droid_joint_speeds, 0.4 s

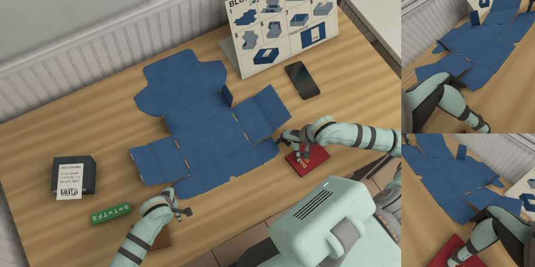R joints 28 62 -28 129 80 -86 73, 411 -202 19, -24 17 -96, 95 24 -19, 59, tips 13 -11 103, 9 85 105, 5 37 62. L joints 38 69 -39 126 81 -76 70, 421 200 20, -25 -16 -95, -93 30 20, 60, tips 13 11 103, 9 -87 104, 5 -37 62. Torso joints 196. Base. Camera 80 271 1323, 37 -18 -91, -47 -88 -2

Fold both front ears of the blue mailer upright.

[0.11, 0.05, 0.00, 0.06, 0.12, -0.08, 0.12, 0.24, 0.000, 0.000, 0.000, 0.008, 0.006, 0.001, 0.000, 0.000, 0.000, 0.08, 0.04, 0.01, 0.06, 0.10, -0.07, 0.08, 0.23, 0.000, 0.000, 0.000, 0.008, -0.005, -0.002, 0.000, 0.000, 0.000, 0.000, 0.000, 0.000, 0.000]
